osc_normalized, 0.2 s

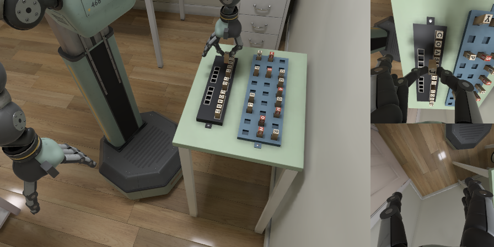R 391 -466 233, 0 0 -100, 0 100 0, 126, tips 0 -75 145, 23 74 147, 0 74 147, -23 74 147. L 402 249 104, 1 0 -100, 93 36 1, 13, tips 0 16 144, 23 -84 142, 0 -14 146, -23 -83 143. Base. Camera 811 -484 803, -40 44 -81, 80 59 -7

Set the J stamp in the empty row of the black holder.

[0.000, 0.000, 0.000, 0.000, 0.000, 0.000, -1.00, 0.000, 0.000, 0.000, 0.000, 0.000, 0.000, 0.000, 0.000, 0.000, 0.000, 0.000, 0.000, -0.153, -0.015, -0.032, 0.000, 0.000, 0.000, 1.00, 0.000, 0.000, 0.000, 0.000, 0.014, 0.006, 0.000, 0.000, 0.000, 0.000, 0.019, 0.005, 0.000, 0.000, 0.000]
